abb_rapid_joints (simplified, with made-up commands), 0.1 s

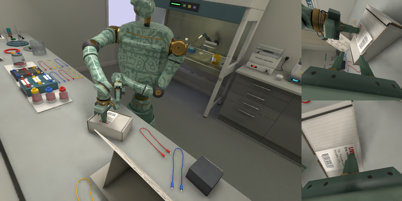R joints 95 -1 -119 56 128 -77 -17, 552 -15 90, 1 0 -100, 100 4 1, 0. L joints 29 -6 -75 93 4 -146 50, 418 -6 130, 83 46 -31, -28 -15 -95, 44. Torso joints 351. Base. Camera 1133 383 705, -81 -21 -55, -33 93 13
T_ROB_R: MoveAbsJ [95.0,-1.0,-119.1,55.7,127.6,-77.3,-16.5], v10, fine, tool0;
T_ROB_R: g_MoveTo 0.0;
T_ROB_L: MoveAbsJ [29.1,-6.5,-75.4,93.1,4.3,-146.5,50.3], v10, fine, tool0;
T_ROB_L: g_MoveTo 44.4;
Set_torso [351.0];
Set_base [0.0,0.0,0.0];

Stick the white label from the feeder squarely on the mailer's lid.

T_ROB_R: MoveAbsJ [97.6,0.9,-119.5,61.9,127.3,-76.7,-13.1], v300, fine, tool0;
T_ROB_L: MoveAbsJ [22.9,-5.8,-64.5,103.7,1.8,-147.2,44.9], v500, fine, tool0;
T_ROB_L: g_MoveTo 55.4;
Set_base [0.0,0.1,0.0];
